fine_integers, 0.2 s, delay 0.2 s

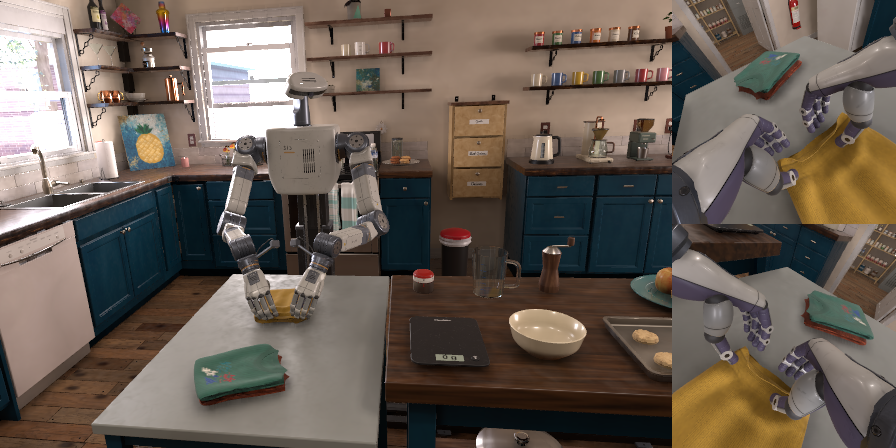R 635 -13 843, -16 29 -94, 95 31 -6, 35, tips 14 22 124, 21 72 125, 4 72 125, -13 72 122, -28 74 110. L 635 67 847, -12 -31 -94, -98 17 7, 35, tips 15 -22 124, 21 -72 125, 4 -72 125, -12 -72 122, -28 -74 109. Base. Camera 1918 366 1481, -96 -12 -27, -12 99 -4
63525,-1349,84316,-16695,-22805,-2081,3498,1441,2180,12423,2081,7181,12526,384,7176,12526,-1266,7231,12160,-2784,7434,10962,63494,6677,84656,18376,-21524,2351,3470,1479,-2208,12434,2120,-7173,12525,405,-7183,12521,-1250,-7223,12163,-2762,-7449,10931,0,0,0

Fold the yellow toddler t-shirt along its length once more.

63803,133,83895,-17059,-22560,-2607,3523,1454,2155,12425,2078,7186,12523,388,7183,12522,-1263,7237,12156,-2780,7453,10962,63803,7109,84619,18773,-21311,2909,3495,1492,-2182,12436,2124,-7178,12523,408,-7189,12517,-1247,-7229,12159,-2757,-7468,10931,-3,-1,0
